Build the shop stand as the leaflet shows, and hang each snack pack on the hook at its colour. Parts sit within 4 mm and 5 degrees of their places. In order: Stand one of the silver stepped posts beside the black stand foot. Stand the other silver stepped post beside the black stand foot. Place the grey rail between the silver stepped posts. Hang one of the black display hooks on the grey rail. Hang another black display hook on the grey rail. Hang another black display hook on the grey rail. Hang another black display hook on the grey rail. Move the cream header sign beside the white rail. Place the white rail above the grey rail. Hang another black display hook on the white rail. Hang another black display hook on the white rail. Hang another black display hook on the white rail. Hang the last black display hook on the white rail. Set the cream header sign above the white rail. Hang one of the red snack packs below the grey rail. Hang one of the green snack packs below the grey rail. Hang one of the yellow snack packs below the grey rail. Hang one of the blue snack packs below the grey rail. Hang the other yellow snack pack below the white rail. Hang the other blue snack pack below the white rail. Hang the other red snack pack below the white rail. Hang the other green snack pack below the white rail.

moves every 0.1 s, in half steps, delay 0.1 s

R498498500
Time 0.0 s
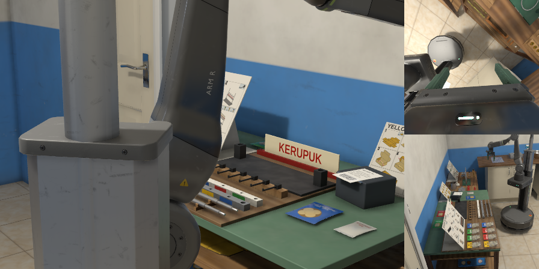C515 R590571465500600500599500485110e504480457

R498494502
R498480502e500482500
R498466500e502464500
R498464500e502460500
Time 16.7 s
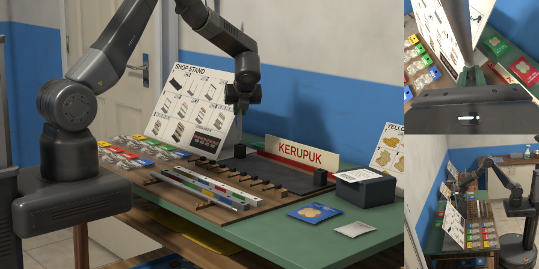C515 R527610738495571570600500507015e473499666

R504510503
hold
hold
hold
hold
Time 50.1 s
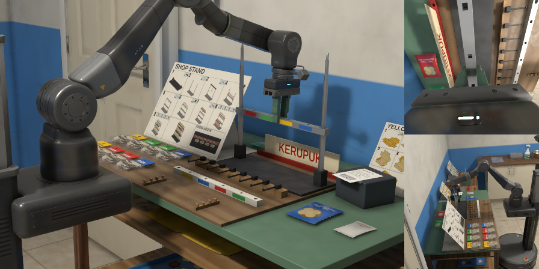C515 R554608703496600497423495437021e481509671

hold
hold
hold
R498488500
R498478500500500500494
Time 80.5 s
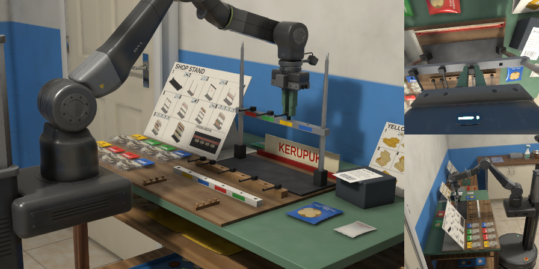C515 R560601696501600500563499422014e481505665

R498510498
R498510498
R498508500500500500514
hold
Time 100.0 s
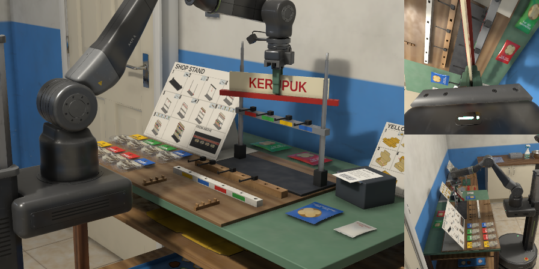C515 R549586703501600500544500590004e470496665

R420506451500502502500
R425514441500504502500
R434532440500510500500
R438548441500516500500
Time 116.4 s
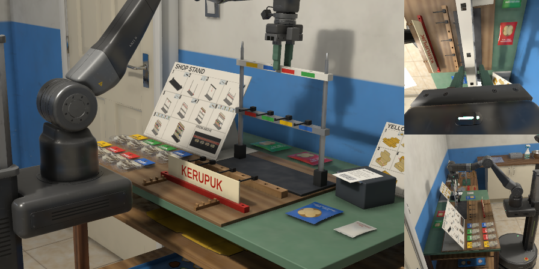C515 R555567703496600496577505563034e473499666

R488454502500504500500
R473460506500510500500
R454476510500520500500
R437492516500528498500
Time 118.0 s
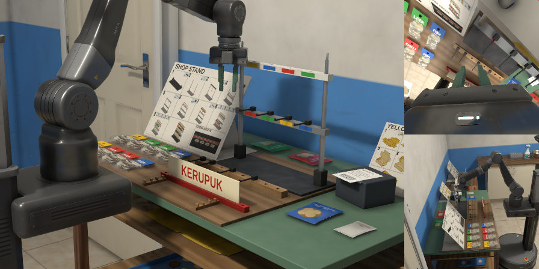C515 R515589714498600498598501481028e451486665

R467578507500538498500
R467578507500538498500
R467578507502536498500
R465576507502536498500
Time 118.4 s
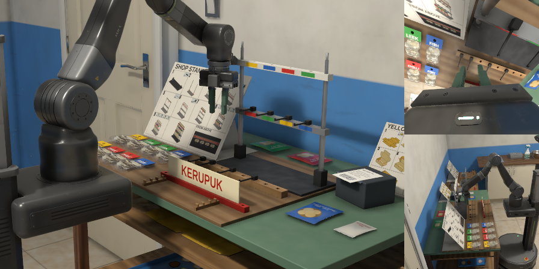C515 R508607716499600498589500454028e452489671

R465576505502538500500
R467576506502536500500
R469576506500534498500
R475566505500528498500
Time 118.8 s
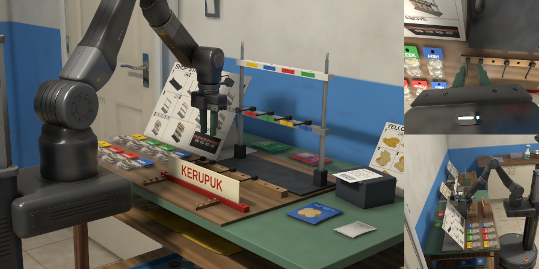C515 R500626717500600499570500429028e454496680

R481554503502518500500
R490536499502510500500
R496520497
R498506500
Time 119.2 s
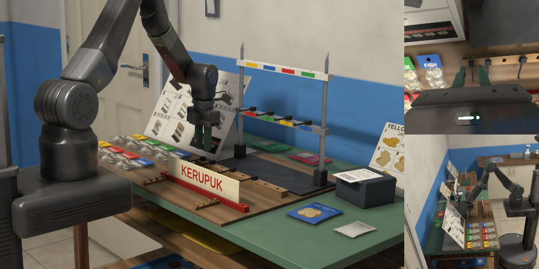C515 R497635718500600500563500422028e455500685

hold
hold
R500498498
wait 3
R501500496
hold
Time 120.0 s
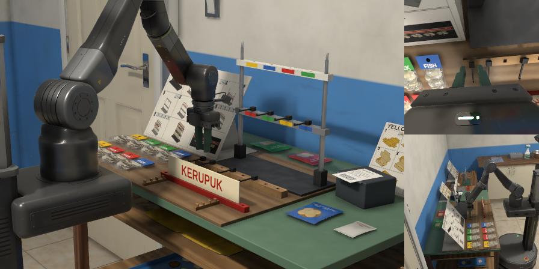C515 R497635718500600500563500422028e455501685

hold
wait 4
R498504498
R498514498
R500526498
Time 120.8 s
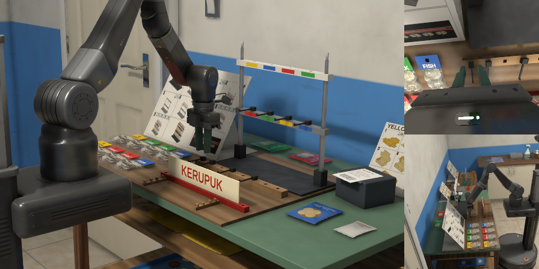C515 R497637718500600500563500422028e456502686

R500532500
R500524500
R498514498
hold
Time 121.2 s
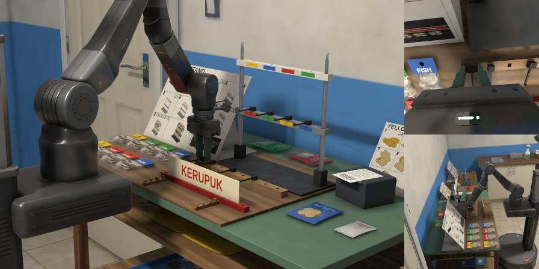C515 R497642718500600500563500422028e458505688

hold
R500500498500500500472
hold
hold
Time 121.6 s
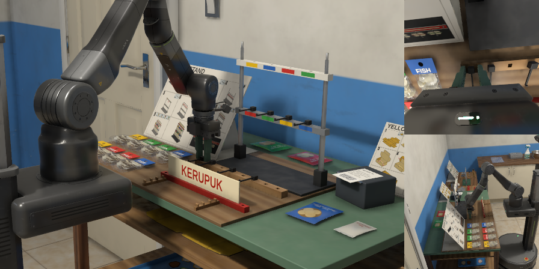C515 R497643718500600500563500422025e458505689

hold
hold
hold
R498490498
R498478498
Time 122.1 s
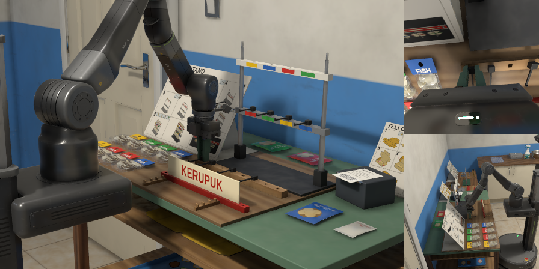C515 R497642718500600500563500422014e458505688

R500462498
R500446498
R501428494
R504414488
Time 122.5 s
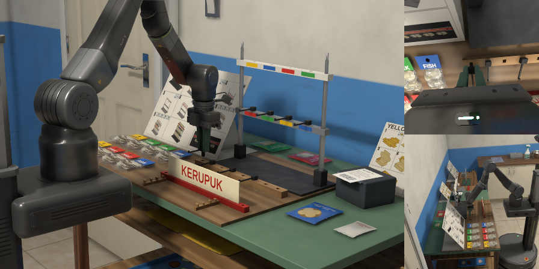C515 R497633718500600500563500422014e455501685

R504404484
R506398483
R506394483
R506394483
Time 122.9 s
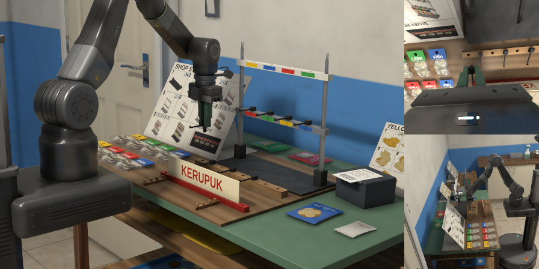C515 R499609714500600500563500422014e447487670

R506394483
R506394483
R508396483
R514400488
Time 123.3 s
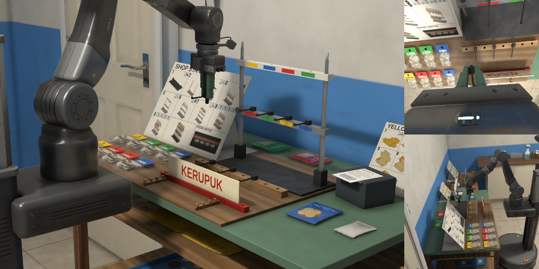C515 R500588711500600500563500423014e442481661

R528410500
R545424512
R565440523
R580448533
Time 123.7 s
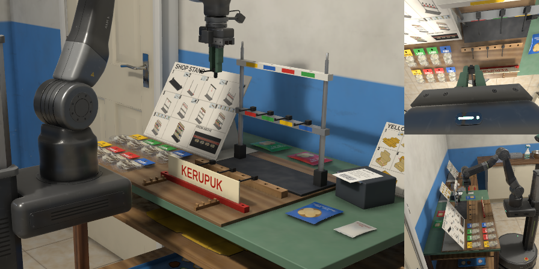C515 R510568713500600500563500422014e443480658

R586452538
R583456540
R578462535
R569470530
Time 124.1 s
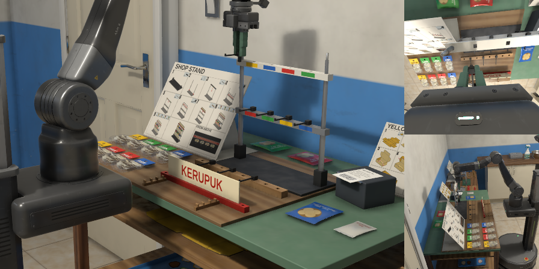C515 R527560721500600500563500422014e452486665

R548486521
R527504512
R511510506
R502510500
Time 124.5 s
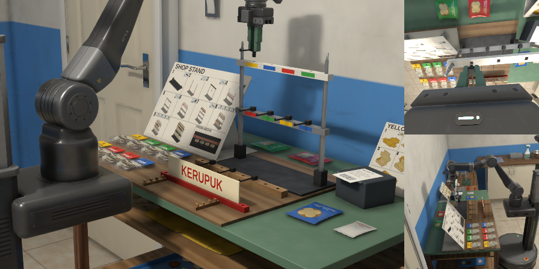C515 R536558725500600500563500422014e461494671

hold
hold
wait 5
R496500499
hold
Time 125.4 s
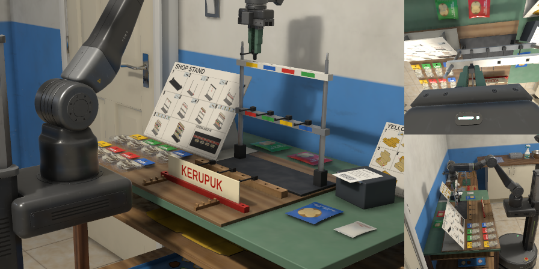C515 R536559725500600500563500422014e461494671

R498498498
hold
hold
hold
hold
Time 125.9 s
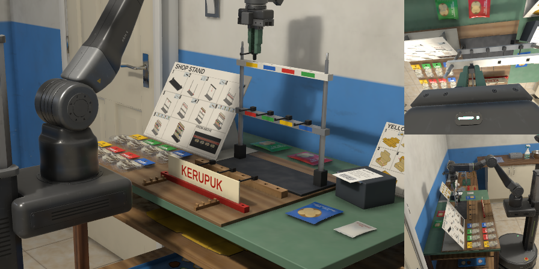C515 R536559725500600500563500422014e461494671

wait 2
R498500498498500502500
R498506498497500504500
R500510498
R500510498
R498508498
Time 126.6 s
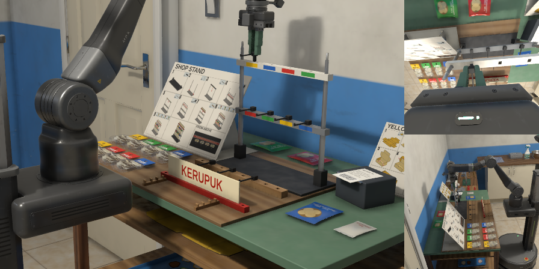C515 R537561725498600499563500422014e462495672

hold
hold
hold
R498502498
R498504498
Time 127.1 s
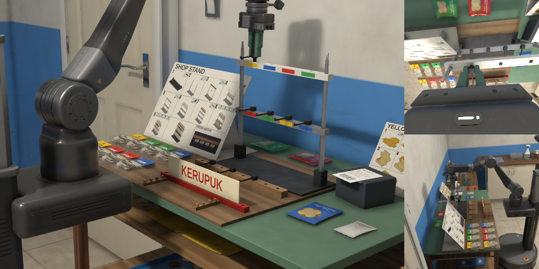C515 R536562725498600499563500422014e462495672

R498508500
R498512500
R498510498
R498506498500500500514
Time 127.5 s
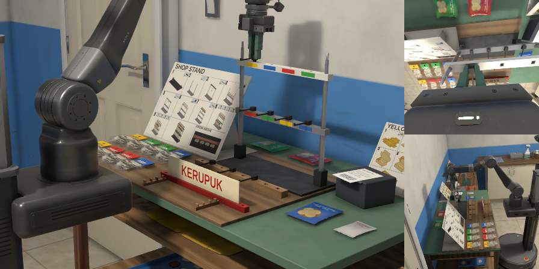C515 R536564725498600499563500422014e462496673

hold
hold
hold
hold
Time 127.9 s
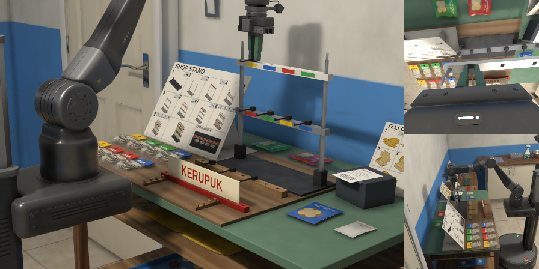C515 R536565725498600499563500422022e462496673

hold
hold
hold
R498488498
R497478495
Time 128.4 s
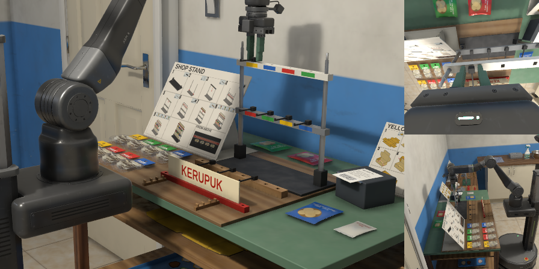C515 R536565725498600499563500422028e462496673

R487468490
R474464480
R454470465
R438482451
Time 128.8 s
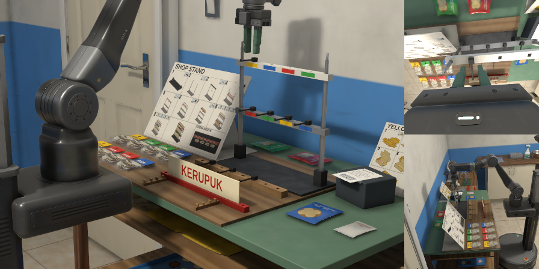C515 R531558721498600499563500422028e457490668

R425492441
R420498438
R425508443500500500500
R436524453
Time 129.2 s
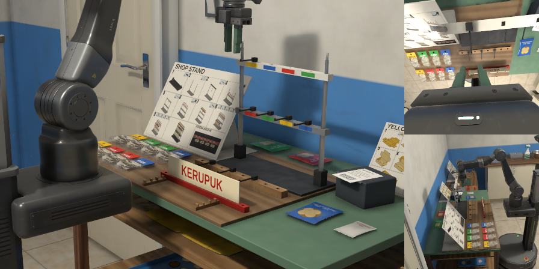C515 R515558709499600499563500422028e443479655

R454550469500500500500
R470574486
R484590498
R492600503
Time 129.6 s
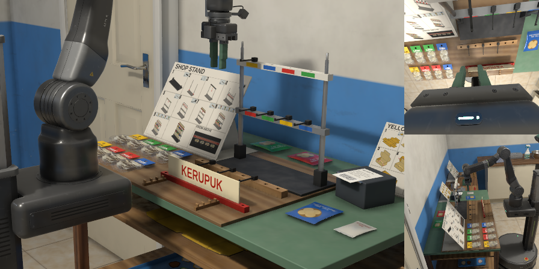C515 R507573705499600499563500422028e441478654

R493602505
R493602505500500498500
R493602505
R493604505
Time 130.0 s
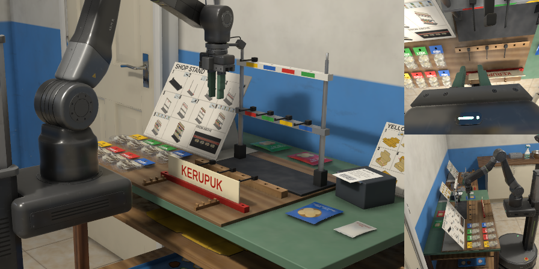C515 R506596706499600499563500422028e447483662

R493604505
R493602505
R493600505
R494596503502500498500
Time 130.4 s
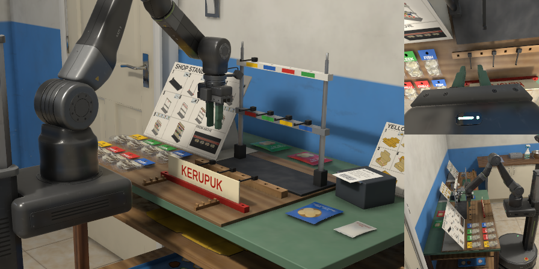C515 R505619708499600499563500422028e455492673

R494582501
R496564501
R498540502
R498520500
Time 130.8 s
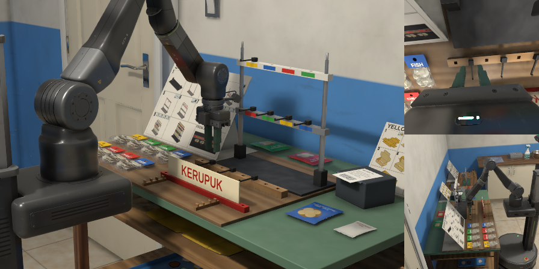C515 R505634709500600499563500422028e460499680

R498508498
hold
hold
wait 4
R500504500
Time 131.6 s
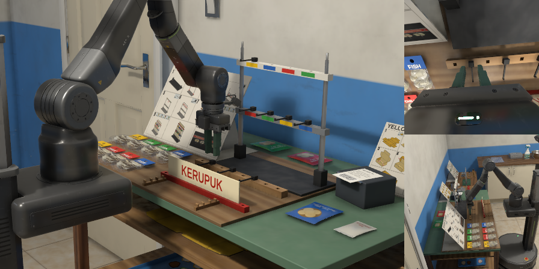C515 R504635709500600500563500422028e460500681

R500512500
R500526500
R500532500
R500526500
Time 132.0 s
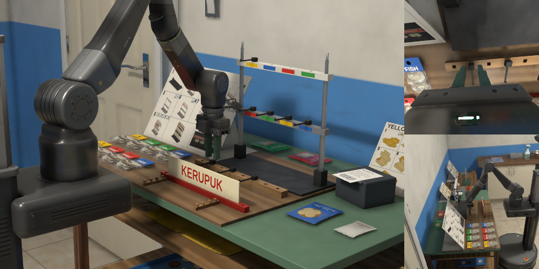C515 R505640709500600500563500422028e463503683

R498516498
R498506498
hold
R498500500500500500472
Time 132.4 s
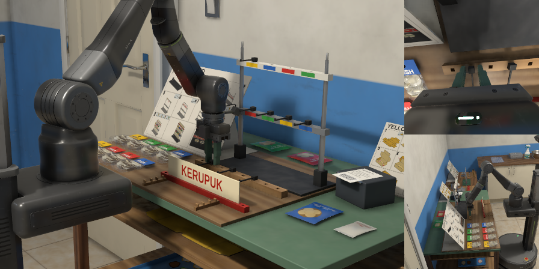C515 R505643709500600500563500422028e463505684

hold
R500498498
hold
hold
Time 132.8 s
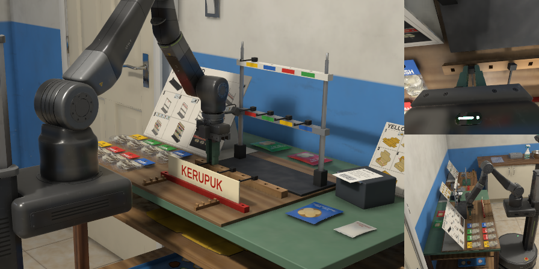C515 R505643709500600500563500422014e463505684

hold
R498490500
R498478498
R498460498
R501444496
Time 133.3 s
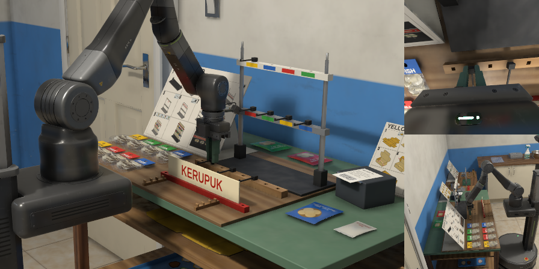C515 R505640709500600500563500422014e462502682

R503428492
R506414487
R507404481
R509398479
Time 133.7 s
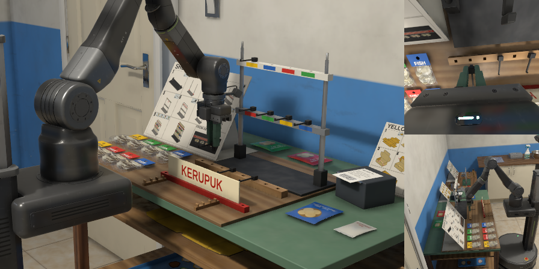C515 R506623707500600500563500422014e455492672

R511394477
R511394477
R509394477
R511396479
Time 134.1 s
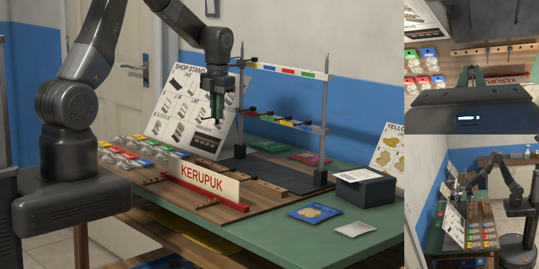C515 R508603703500600500563500422014e449484663

R513398480
R517400482
R533410493
R552424507
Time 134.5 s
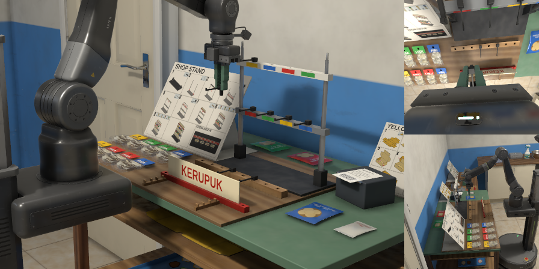C515 R511580699500600500563500422014e443479653

R570442520
R583450528
R589454530
R589456530
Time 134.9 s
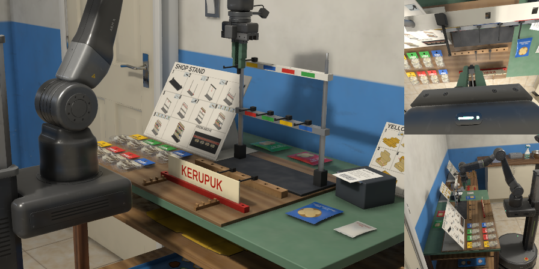C515 R528564703499600499563500422014e453484658

R583462530
R573470526
R552486519
R531502510
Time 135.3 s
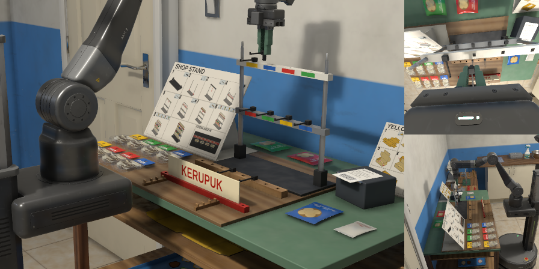C515 R544557709499600499563500422014e464492664

R512510504
R502510500
R498506500
hold
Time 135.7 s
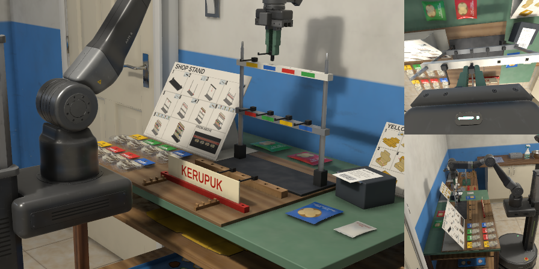C515 R548558711500600500563500422014e467495666

hold
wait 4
R498500498
R498502498502500498500
R498508498
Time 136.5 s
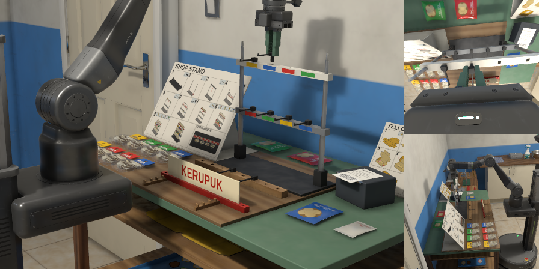C515 R548559711500600500563500422014e467495666

R498510498502500500500
R498512498
R498510498
hold
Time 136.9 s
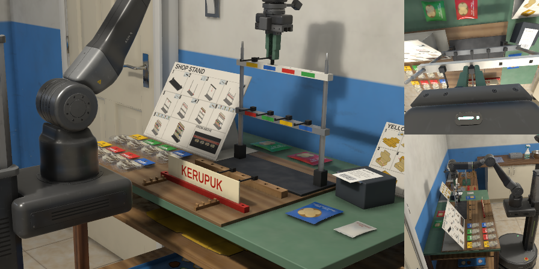C515 R548562710500600501563501422014e467495666

hold
hold
R498500500
R498504500
R498510498
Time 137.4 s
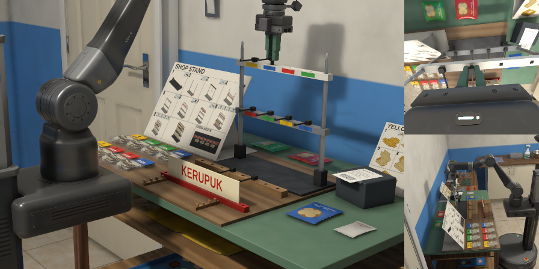C515 R548563711500600501563501422014e467495666

R498512498
R498510498
R498506500500500500514
hold
